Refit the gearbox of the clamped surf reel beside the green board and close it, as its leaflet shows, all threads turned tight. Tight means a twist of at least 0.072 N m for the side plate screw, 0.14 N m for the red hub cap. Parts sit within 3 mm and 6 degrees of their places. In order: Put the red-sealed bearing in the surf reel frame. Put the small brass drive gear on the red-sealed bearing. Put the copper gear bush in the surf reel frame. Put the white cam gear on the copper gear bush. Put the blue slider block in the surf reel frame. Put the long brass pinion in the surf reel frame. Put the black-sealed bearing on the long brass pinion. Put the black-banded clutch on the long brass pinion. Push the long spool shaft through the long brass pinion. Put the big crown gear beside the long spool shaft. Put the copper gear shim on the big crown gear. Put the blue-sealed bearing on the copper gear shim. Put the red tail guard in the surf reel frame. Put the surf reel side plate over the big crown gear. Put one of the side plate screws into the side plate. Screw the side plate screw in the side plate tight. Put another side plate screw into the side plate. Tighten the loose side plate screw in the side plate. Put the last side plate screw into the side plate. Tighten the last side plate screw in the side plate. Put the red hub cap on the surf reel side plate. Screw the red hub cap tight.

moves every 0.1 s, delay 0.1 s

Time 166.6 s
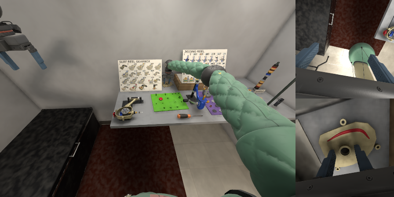C542 R554657485500600500600500502042e589571370 L368554359500600500600500506110e309535256 E496541

R502502502500500500460
hold
hold
hold
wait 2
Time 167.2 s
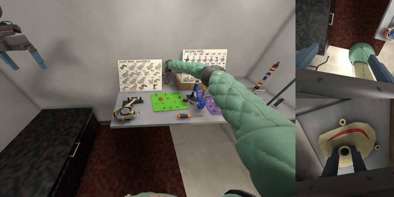C542 R554657485500600500600500502027e589571370 L368554359500600500600500506110e309535256 E496541

hold
hold
R501503501
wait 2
R500496500
R501488499
R503479493
R505477485
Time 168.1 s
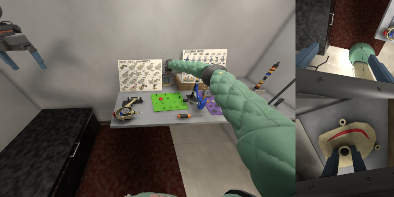C542 R554655485500600500600500502027e591569370 L368555359500600500600500506110e309535256 E496541

R506480470e549468487
R505485458
R505488449
R504491447
